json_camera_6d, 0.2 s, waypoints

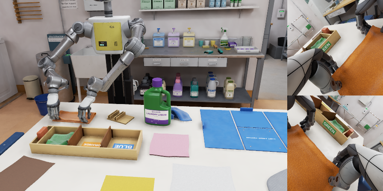R -568 133 1557, 3 92 40, 8 39 -92, 30, tips 15 28 134, 25 74 135, 6 74 135, -11 74 131. L -368 146 1513, 4 92 39, 49 -36 80, 31, tips 15 -27 134, 25 -74 135, 7 -74 135, -11 -74 131. Base. Camera 746, -4 -92 -40
{"right": {"position": [-0.568, 0.133, 1.557], "rotation": [0.996, -0.063, 0.061, 0.081, 0.392, -0.916], "gripper": 0.030, "thumb": [0.015, 0.028, 0.134], "index": [0.025, 0.074, 0.135], "middle": [0.006, 0.074, 0.135], "ring": [-0.011, 0.074, 0.131]}, "left": {"position": [-0.368, 0.146, 1.513], "rotation": [-0.873, -0.159, 0.460, 0.485, -0.362, 0.796], "gripper": 0.031, "thumb": [0.015, -0.027, 0.134], "index": [0.025, -0.074, 0.135], "middle": [0.007, -0.074, 0.135], "ring": [-0.011, -0.074, 0.131]}, "base": [0.000, 0.000, 0.000]}

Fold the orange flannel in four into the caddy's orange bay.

{"right": {"position": [-0.572, 0.124, 1.549], "rotation": [0.996, -0.063, 0.061, 0.081, 0.392, -0.916], "gripper": 0.030, "thumb": [0.015, 0.027, 0.134], "index": [0.025, 0.074, 0.135], "middle": [0.006, 0.074, 0.135], "ring": [-0.011, 0.074, 0.131]}, "left": {"position": [-0.367, 0.137, 1.504], "rotation": [-0.873, -0.159, 0.460, 0.485, -0.362, 0.796], "gripper": 0.030, "thumb": [0.015, -0.027, 0.134], "index": [0.025, -0.074, 0.135], "middle": [0.007, -0.074, 0.135], "ring": [-0.011, -0.074, 0.132]}, "base": [0.000, 0.000, 0.000]}
